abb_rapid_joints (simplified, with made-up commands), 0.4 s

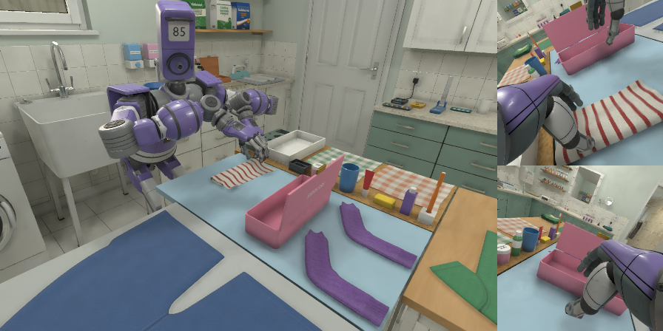R joints 125 42 -79 121 43 -76 84, 583 -46 149, 31 24 -92, 95 0 32, 58, tips 15 10 125, 21 84 126, 4 82 125, -13 85 122. L joints 108 52 -65 141 55 -89 82, 448 88 76, 1 -20 -98, -100 6 -2, 59, tips 15 -10 125, 21 -84 126, 4 -83 125, -12 -84 122. Torso joints 272. Base. Camera 1097 -742 542, -55 70 -45, 78 63 3
T_ROB_R: MoveAbsJ [125.2,42.0,-78.7,120.9,42.9,-75.8,84.1], v10, fine, tool0;
T_ROB_R: g_MoveTo 58.4;
T_ROB_R: Set_thumb [14.7,9.7,124.7];
T_ROB_R: Set_index [21.3,83.8,125.5];
T_ROB_R: Set_middle [4.3,82.4,125.4];
T_ROB_R: Set_ring [-12.6,84.8,122.0];
T_ROB_L: MoveAbsJ [107.8,52.2,-64.7,141.2,54.9,-89.0,82.3], v10, fine, tool0;
T_ROB_L: g_MoveTo 58.7;
T_ROB_L: Set_thumb [14.9,-10.0,124.6];
T_ROB_L: Set_index [21.0,-84.4,125.7];
T_ROB_L: Set_middle [4.2,-83.0,125.3];
T_ROB_L: Set_ring [-12.3,-84.2,121.8];
Set_torso [271.6];
Set_base [0.0,0.0,0.0];

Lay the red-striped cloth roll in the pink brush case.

T_ROB_R: MoveAbsJ [125.9,39.6,-79.3,133.1,52.4,-90.4,96.5], v300, fine, tool0;
T_ROB_R: g_MoveTo 43.9;
T_ROB_R: Set_thumb [15.2,16.9,124.2];
T_ROB_R: Set_index [21.3,78.1,125.0];
T_ROB_R: Set_middle [4.3,78.9,124.9];
T_ROB_R: Set_ring [-12.6,82.2,122.0];
T_ROB_L: MoveAbsJ [105.6,52.6,-65.9,142.5,53.1,-88.6,83.4], v50, fine, tool0;
T_ROB_L: g_MoveTo 43.9;
T_ROB_L: Set_thumb [15.5,-17.4,124.1];
T_ROB_L: Set_index [21.0,-78.8,125.7];
T_ROB_L: Set_middle [3.8,-79.9,124.8];
T_ROB_L: Set_ring [-12.4,-82.1,121.8];
Set_base [0.1,0.0,0.0];
